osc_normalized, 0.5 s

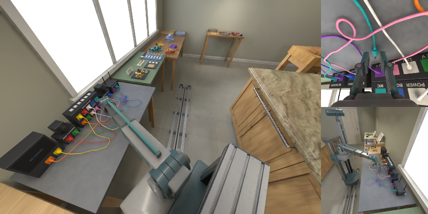R 838 -78 38, 50 -4 -87, 7 100 0, 25. Base. Camera 7 109 805, 45 -52 -73, -76 -65 0

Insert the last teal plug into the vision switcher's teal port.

[0.031, -0.004, -0.057, 0.000, 0.000, 0.000, 0.49, 0.000, 0.000, 0.000]
